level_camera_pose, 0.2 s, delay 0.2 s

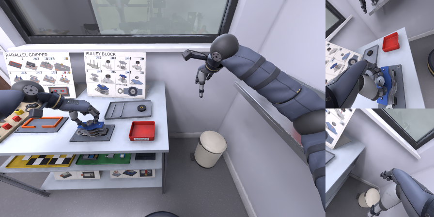R 172 287 470, 0 100 0, 11 0 99, 96, tips 15 -12 123, 21 106 124, 4 106 125, -13 107 122, -28 104 102. L -343 406 361, 0 100 -1, -86 0 -51, 32, tips 15 -23 124, 24 -71 125, 6 -70 125, -10 -40 65, -22 -39 59. Base. Camera 490, 0 66 75, 100 0 0
R543572367500600500511500599096t500500500i500500500m500500500r500500500l500500500 L414601340500600499414500449032t500500500i500500500m500500500r500500500l500500500 B500500500

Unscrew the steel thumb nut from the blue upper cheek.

R543572368 L415601340500600500405500530032i500501500
